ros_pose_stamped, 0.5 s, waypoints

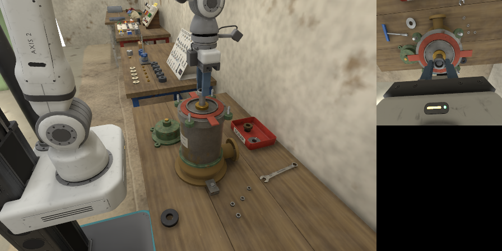R 443 5 325, -1 1 -100, 3 -100 -1, 31. Base. Camera 260 -515 582, 21 79 -58, 96 -26 -2
pose: {position: {x: 0.4430, y: 0.0055, z: 0.3250}, orientation: {x: -1.000, y: -0.017, z: 0.004, w: 0.005}}
gripper: {position: 0.0307}
base: {forward: 0.0000, left: 0.0000, turn_left: 0.000}

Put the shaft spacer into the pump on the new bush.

pose: {position: {x: 0.4430, y: 0.0057, z: 0.2899}, orientation: {x: -1.000, y: -0.017, z: 0.003, w: 0.004}}
gripper: {position: 0.0000}
